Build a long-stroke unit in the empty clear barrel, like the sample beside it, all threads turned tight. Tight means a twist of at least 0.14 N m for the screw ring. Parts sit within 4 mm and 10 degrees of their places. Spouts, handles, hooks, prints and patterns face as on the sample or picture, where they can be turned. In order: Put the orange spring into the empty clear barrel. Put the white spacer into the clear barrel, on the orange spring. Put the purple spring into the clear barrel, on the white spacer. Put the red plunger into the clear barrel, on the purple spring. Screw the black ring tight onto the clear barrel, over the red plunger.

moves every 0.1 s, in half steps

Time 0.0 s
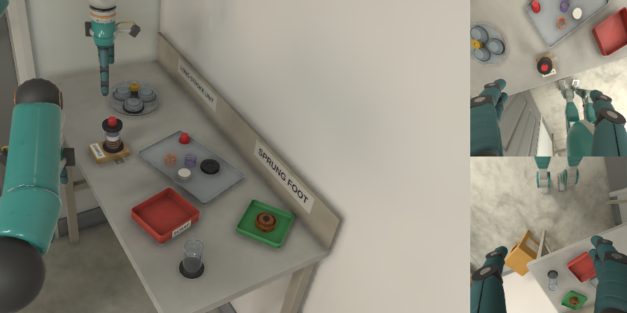C539 R434679419500600499483501599126t500425646i512574647m488574647e444634346 L437668524501600499517499401126t500575645i512426647m488426647e371628555

hold
B504498500
B516492500
B530485500
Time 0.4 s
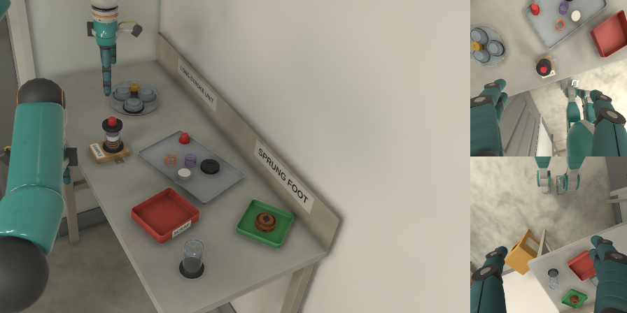C539 R437678418500600499483501599126t500425646i512574647m488574647e446634345 L440668524501600499517499401126t500575645i512426647m488426647e374628554

B541479500
B548476500
B548477501
B542480501
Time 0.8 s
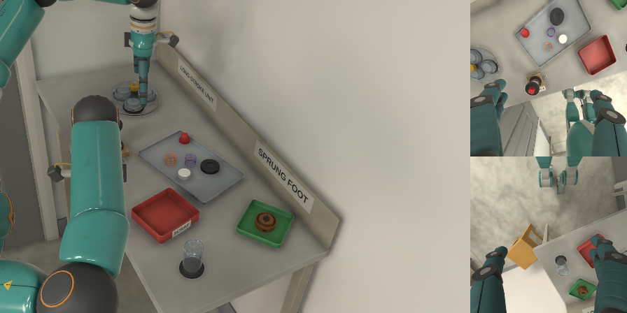C539 R460679411499600499483500599126t500425646i512574647m488574647e467634339 L464668517500600499517499402126t500575645i512426647m488426647e395628548

B530485500
B516492500
hold
hold
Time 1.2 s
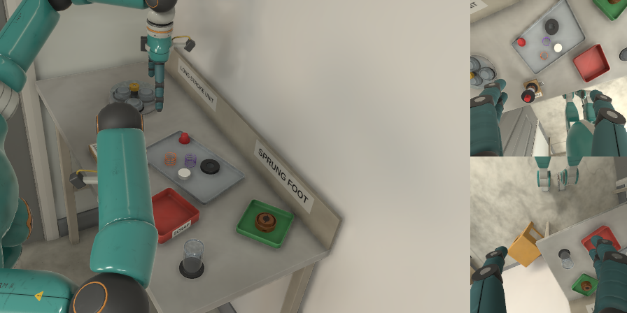C539 R467679409499600499483500599126t500425646i512574647m488574647e477634336 L470668515500600499517499402126t500575645i512426647m488426647e404628545

hold
hold
hold
hold
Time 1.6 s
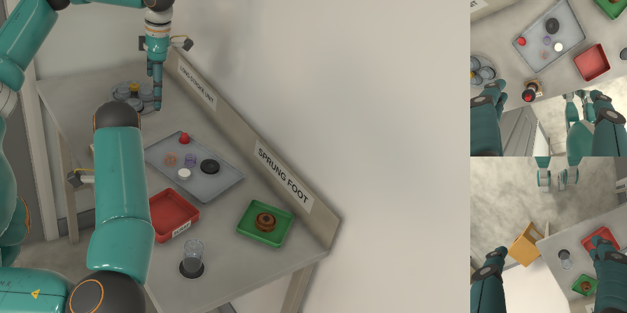C539 R466679409500600499483501599126t500425646i512574647m488574647e476634337 L469668515500600499517499402126t500575645i512426647m488426647e403628545

hold
R504504502504506502500t500505500i500495500m500495500 L501506502500496500500t500495500i500505500m500505500
R510508503510512507500t500512500i500488500m500488500 L504514502500494500500t500488500i500512500m500512500
R515512504515518511500 L508524504500490500500t500488500i500512500m500512500
